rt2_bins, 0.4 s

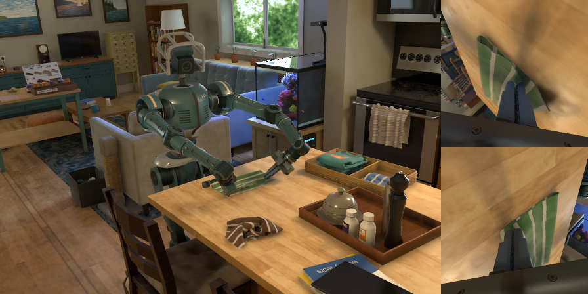R 534 -116 27, -52 42 -74, -82 -1 57, 2. L 513 133 21, -46 -61 -65, 82 -1 -57, 3. Base. Camera 1942 -1122 843, -77 54 -33, 59 81 -5

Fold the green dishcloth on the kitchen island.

0 128 128 128 127 129 128 221 128 128 128 127 129 128 221 128 128 128
